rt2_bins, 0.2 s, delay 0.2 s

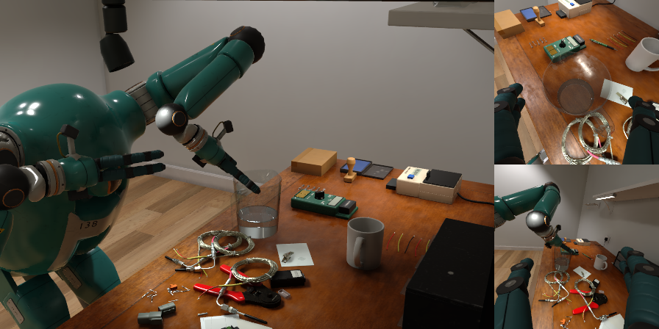R 402 -157 1056, 28 96 -7, 94 -25 22, 126, tips 0 -75 146, 12 74 147, -12 74 147. L 425 193 904, 43 56 -71, 79 -61 0, 126, tips 0 85 139, 12 -84 141, -12 -84 141. Camera 1076 -882 1402, -48 81 -35, 86 51 -1

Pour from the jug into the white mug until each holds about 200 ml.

0 128 128 128 128 128 128 0 128 128 128 128 128 128 128 128 128 132 135 119 128 128 128 0 128 128 128 128 128 128 128 128 128
